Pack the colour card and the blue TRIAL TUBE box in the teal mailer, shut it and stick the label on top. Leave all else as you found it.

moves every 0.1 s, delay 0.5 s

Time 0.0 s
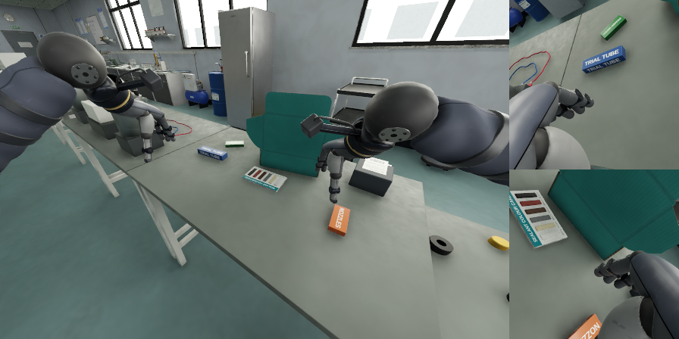C535 R546564331500600500506500600096t515488623i521606624m504606625r487607622l472604602e619540282 L439551351500600500494500400096t515512623i521394624m504394625r487393622l472396602e382546286 E504535

hold
R500499500 L500498500
R500495500e500495500 L500495500e500495500
R500489500e500489500 L500490500e500489500
R500484499e500484500 L500485499e500484500
R500481499e500481500 L500481499e500481500
R500477500e500478500 L500476500e501478501
R500473500e499476500 L500472500e502476501
R500477500e499479500 L500477500e501479501
R500480500e500481500 L500481500e500481500
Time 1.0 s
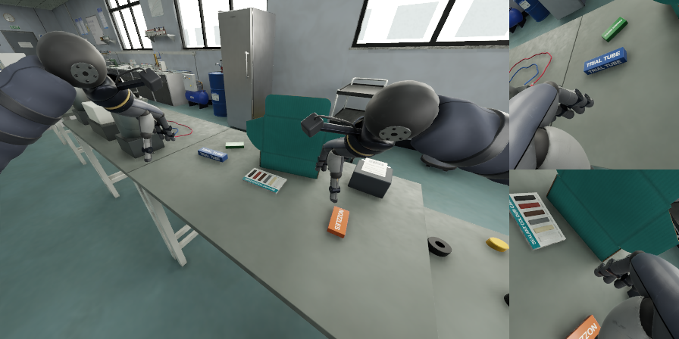C535 R546564331500600500506500600096t515488623i521606624m504606625r487607622l472604602e619539282 L439551351500600500494500400096t515512623i521394624m504394625r487393622l472396602e382546286 E504535

R500482500e500482500 L500482500e500482500
R500482500e500482500 L500482500e500482500
R500483500e500482500 L500482499e500482500
R500482500e500482500 L500482499e500482500
R500482500e500483500 L500482500e500482500
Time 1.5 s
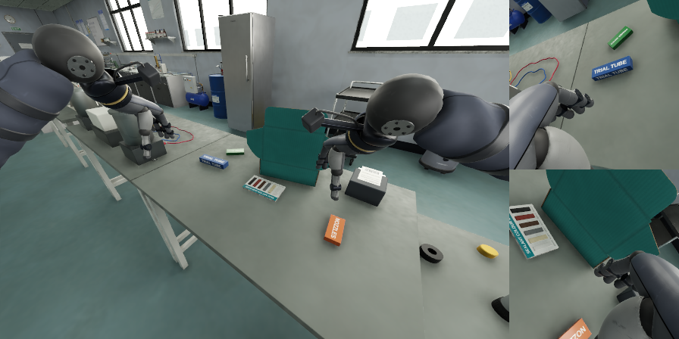C535 R546562331500600500506500600096t515488623i521606624m504606625r487607622l472604602e618539282 L439549351500600500494500400096t515512623i521394624m504394625r487393622l472396602e383545287 E504535

R500483500e500483500 L500483500e500483500
R500483500e500483500 L500483500e500483500
R500484499e500483500 L500484500e500483500
R500483499e500483500 L500483500e500483500
R500482500e500483500 L500482500e500483500
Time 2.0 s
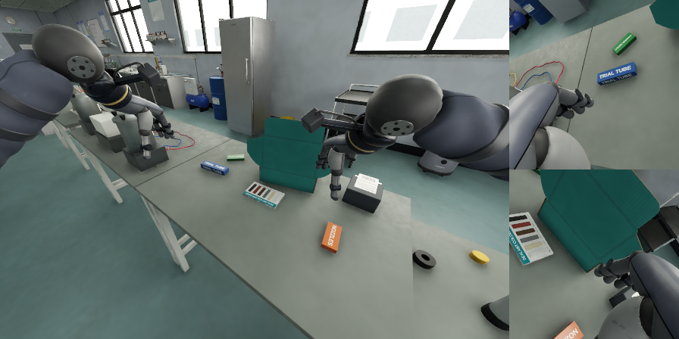C535 R546562331500600500506500600096t515488623i521606624m504606625r487607622l472604602e618538282 L439549351500600500494500400096t515512623i521394624m504394625r487393622l472396602e383545287 E504535

R500483500e500483500 L500483500e500483500
R500483500e500483500 L500484500e500483500
R500483500e500483500 L500484500e500483500
R500483500e500483500 L500483499e500483500
R500483500e500483500 L500482499e500482500
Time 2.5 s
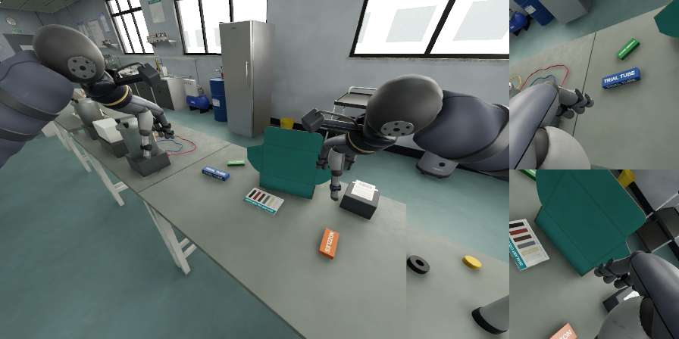C535 R546562331500600500506500600096t515488623i521606624m504606625r487607622l472604602e618538282 L439549351500600500494500400096t515512623i521394624m504394625r487393622l472396602e383545287 E504535

R500484500e501483500 L500483500e500483500
R500481500e500482500 L500481500e500481500
R500482500e500482500 L500482500e500482500
R500482499e500483500 L500483500e500483500
R500483499e501483500 L500483500e500483500
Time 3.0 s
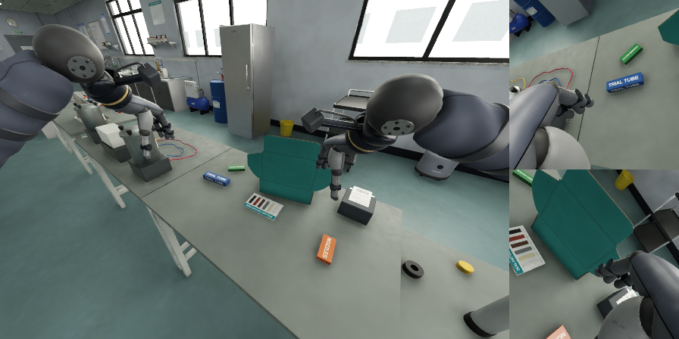C535 R546562331500600500506500600096t515488623i521606624m504606625r487607622l472604602e618538282 L439549351500600500494500400096t515512623i521394624m504394625r487393622l472396602e383545287 E504535

R500485500e501483500 L500484500e499483499
R500488500e501484500 L500488500e498484498
R500493500e501491500 L500493499
hold
hold
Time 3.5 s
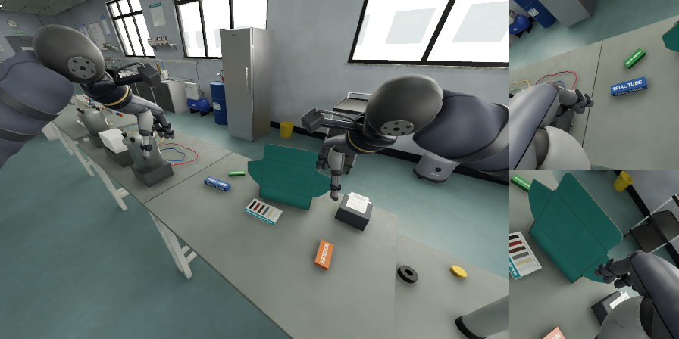C535 R546562330500600500506500600096t515488623i521606624m504606625r487607622l472604602e618539282 L439549351500600500494500400096t515512623i521394624m504394625r487393622l472396602e383545287 E504535

hold
hold
hold
B497500500
B487500500
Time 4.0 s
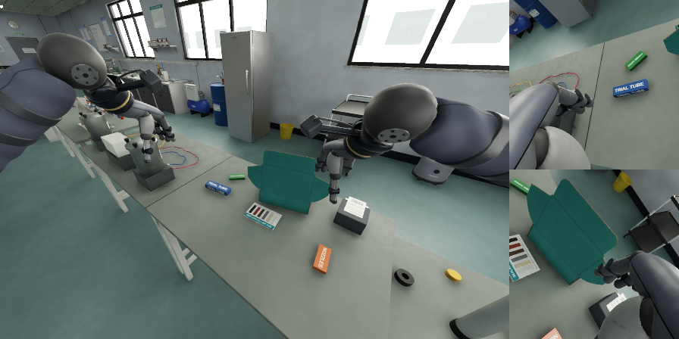C535 R546565331500600500506500600096t515488623i521606624m504606625r487607622l472604602e619540282 L439551351500600500494500400096t515512623i521394624m504394625r487393622l472396602e382546286 E504535

B473500500
B466500500
L500496492 B470500500
B484500500
R501502505 B497500504
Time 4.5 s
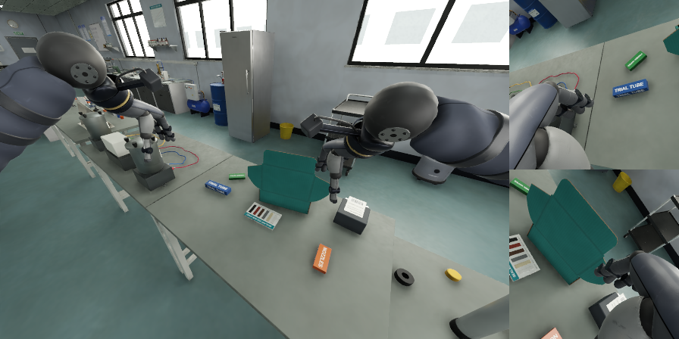C535 R546565330500600499506501600096t515488623i521606624m504606625r487607622l472604602e618540281 L439552351500600499494499400096t515512623i521394624m504394625r487393622l472396602e382546285 E504535

B502500513
B501500524
L497499498 B500500534
R496495492 B500500543
L497497494 B500500551
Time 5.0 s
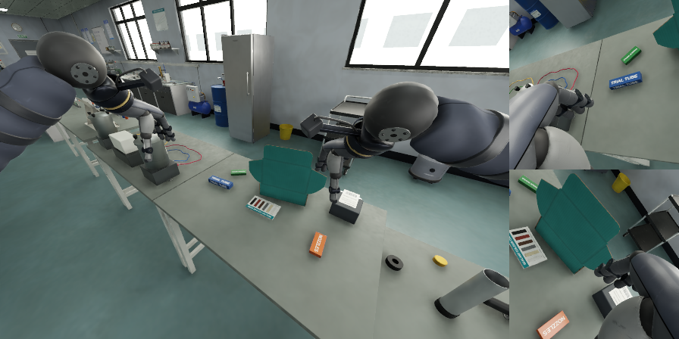C534 R546564331500600501506499600096t515488623i521606624m504606625r487607622l472604602e619540285 L439550351500600501494501400096t515512623i521394624m504394625r487393622l472396602e382546289 E504535

B500500558
B500500565
R500501502 B500500571
L498499497 B500500575
B500500578
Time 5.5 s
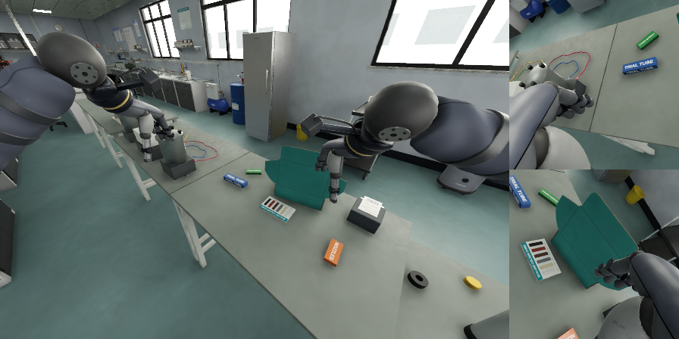C535 R546564331500600500506500600096t515488623i521606624m504606625r487607622l472604602e619540284 L439551351500600500494500400096t515512623i521394624m504394625r487393622l472396602e382546287 E504535

B500500581
B500500582
B500500581
B500500579
B500500576
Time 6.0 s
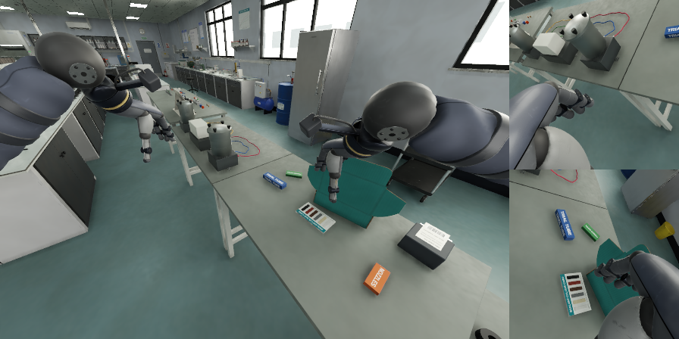C535 R546564331500600500506500600096t515488623i521606624m504606625r487607622l472604602e618540283 L438551351500600500494500400096t515512623i521394624m504394625r487393622l472396602e382546286 E504535

B500500572
B500500566
B500500560
B500500552
L502500500 B500500544
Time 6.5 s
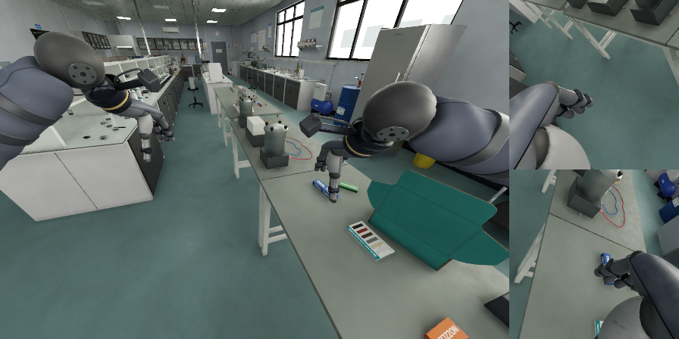C535 R546564331500600500506500600096t515488623i521606624m504606625r487607622l472604602e618540282 L438551351500600500494500400096t515512623i521394624m504394625r487393622l472396602e382546286 E504535

R501500499 B500500535
B500500525
B500500515
R502500500 L502499501 B501500506
B506500501
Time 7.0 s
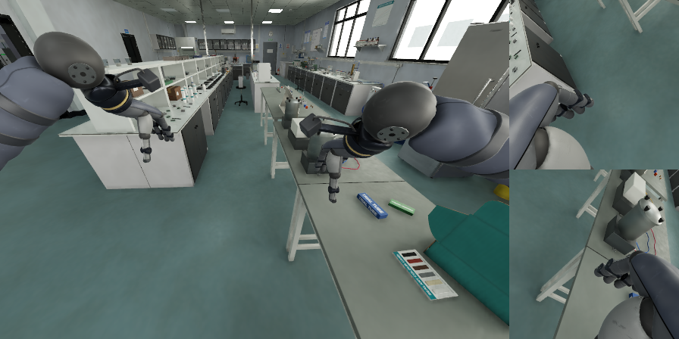C535 R546564331500600500506500600096t515488623i521606624m504606625r487607622l472604602e618540283 L439551351500600500494500400096t515512623i521394624m504394625r487393622l472396602e382546286 E504535

B514500499
B524500499
L500502504 B534500500
R500502504 B543500500
B551500500
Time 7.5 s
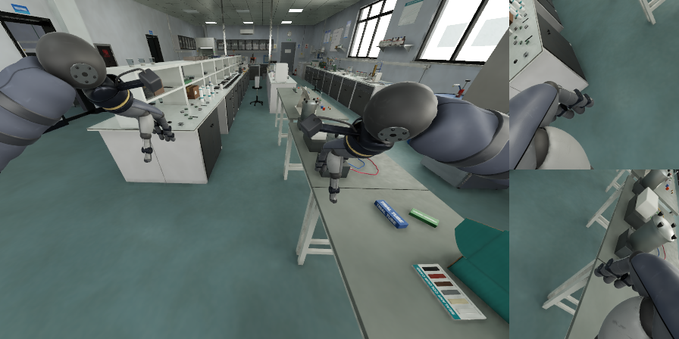C535 R546564331500600500506500600096t515488623i521606624m504606625r487607622l472604602e619540283 L439551351500600500494500400096t515512623i521394624m504394625r487393622l472396602e382546287 E504535

B557500500
B562500500
B566500500
B568500501
B569500501
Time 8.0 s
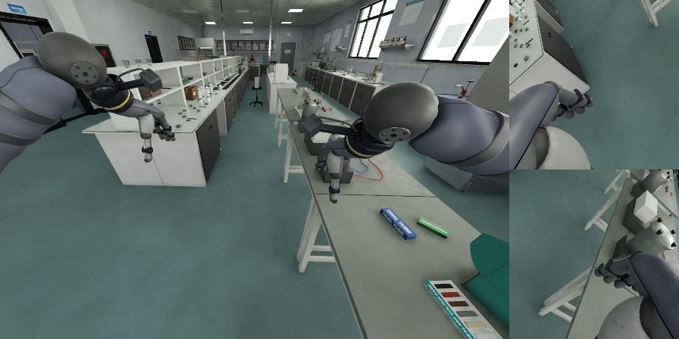C535 R546564331500600500506500600096t515488623i521606624m504606625r487607622l472604602e619540283 L439551351500600500494500400096t515512623i521394624m504394625r487393622l472396602e382546287 E504535

B568500501
B566500500
B563500500
B558500500
B552500500
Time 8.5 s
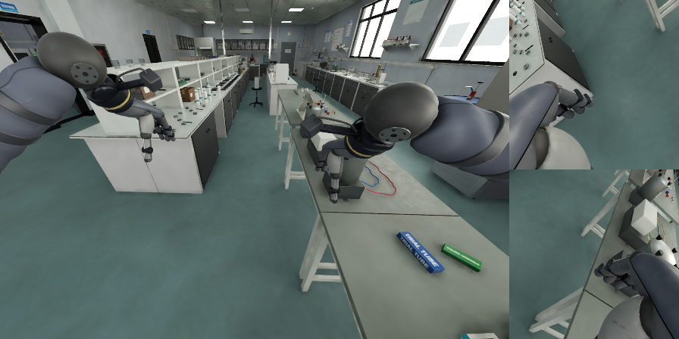C535 R546564330500600500506500600096t515488623i521606624m504606625r487607622l472604602e619540282 L439551351500600500494500400096t515512623i521394624m504394625r487393622l472396602e382546286 E504535

B544500500
B536500500
B527500501
B517500500
B507500500
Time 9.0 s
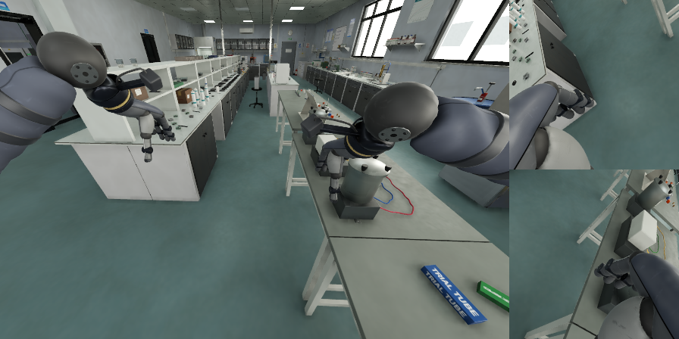C535 R546564330500600500506500600096t515488623i521606624m504606625r487607622l472604602e619540281 L439551351500600500494500400096t515512623i521394624m504394625r487393622l472396602e382546285 E504535

B501500496
B500500490
B500500480
B500500472
R502501502 L502501503 B500500463
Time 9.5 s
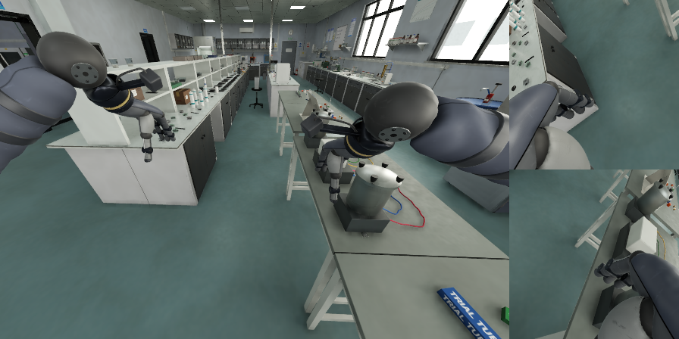C535 R546565330500600500506500600096t515488623i521606624m504606625r487607622l472604602e619540281 L439551351500600499494499400096t515512623i521394624m504394625r487393622l472396602e382546285 E504535

R502500500 L502500501 B500500456
L502499499 B500500449
R501499498 B500500444
B500500438
R501500500 B500500432
